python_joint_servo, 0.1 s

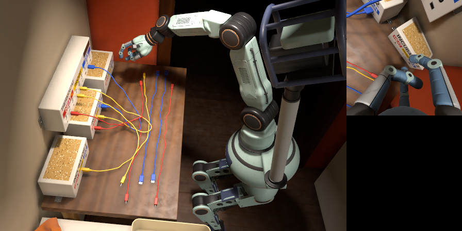R joints 36 11 99 61 38 -14, 549 -244 165, 70 7 -71, 36 -89 27, 30, tips 0 28 102, 18 11 146, -18 10 146. Torso joints 148. Base. Camera 345 938 1129, -2 -67 -74, -100 -5 7
arm.servo_j([0.623, 0.193, 1.730, 1.058, 0.664, -0.237])
arm.gripper.move(0.030)
arm.move_thumb(0.000, 0.028, 0.102)
arm.move_index(0.018, 0.011, 0.146)
arm.move_middle(-0.018, 0.010, 0.146)
torso.move(0.148)
base.move(0.000, 0.000, 0.000)

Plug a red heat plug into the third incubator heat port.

arm.servo_j([0.563, 0.162, 1.754, 0.759, 0.543, 0.064])
arm.move_index(0.018, 0.011, 0.147)
